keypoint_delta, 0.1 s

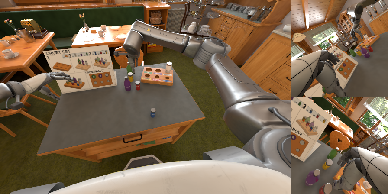R -85 403 565, 0 100 0, -12 0 99, 53, tips 13 16 134, 25 85 135, 7 86 136, -11 86 131. L -436 384 357, 18 90 39, -38 43 -82, 104, tips 9 10 133, 25 -113 134, 6 -113 135, -11 -113 131. Base. Camera 1388, 0 79 62, 100 0 0

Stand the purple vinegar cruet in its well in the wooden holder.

R474505487503499500499499500t500500500i500500500m500500500r500500500 L500500500t500501500i500499500r500499499
